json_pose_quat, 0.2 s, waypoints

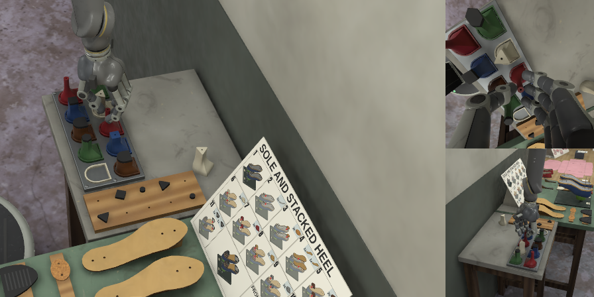R 524 -28 98, 11 -4 -99, 92 -37 12, 15, tips 0 -18 176, 30 13 177, 0 20 179, -30 14 177. Base. Camera 401 -1342 1437, 22 64 -74, 97 -20 12
{"arm": {"position": [0.524, -0.028, 0.098], "rotation": [0.049, 0.828, 0.558, 0.034], "gripper": 0.015, "thumb": [0.000, -0.018, 0.176], "index": [0.030, 0.013, 0.177], "middle": [0.000, 0.020, 0.179], "ring": [-0.030, 0.014, 0.177]}, "base": [0.000, 0.000, 0.000]}

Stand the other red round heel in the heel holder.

{"arm": {"position": [0.531, -0.033, 0.115], "rotation": [0.049, 0.828, 0.558, 0.033], "gripper": 0.033, "thumb": [0.000, -0.030, 0.176], "index": [0.030, 0.027, 0.178], "middle": [0.000, 0.030, 0.179], "ring": [-0.030, 0.026, 0.178]}}
